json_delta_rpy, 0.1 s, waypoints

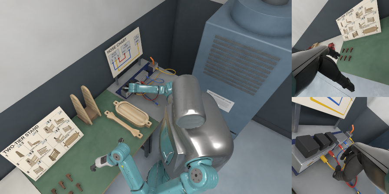R 222 -612 83, 3 -11 -99, -53 -85 8, 13, tips 17 27 106, 17 66 108, 7 44 74. L 469 62 286, 0 0 -100, -100 0 0, 96, tips 15 12 123, 21 -106 124, 4 -106 125. Base. Camera 294 417 1315, -9 -61 -79, -99 15 0

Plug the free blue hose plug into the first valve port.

{"right": {"position": {"x": -16.8, "y": 11.4, "z": 7.0}, "rotation": {"roll": 0.6, "pitch": -0.2, "yaw": 20.6}, "thumb": {"thumb_x": -0.1, "thumb_y": -0.7, "thumb_z": 0.3}, "index": {"index_x": 0.4, "index_y": 0.1, "index_z": -0.6}, "middle": {"middle_x": 0.0, "middle_y": 0.1, "middle_z": -0.6}}, "left": {"position": {"x": -0.1, "y": 0.0, "z": 0.1}}, "base": {"forward": -0.6, "left": -0.5, "turn_left": 0.0}}
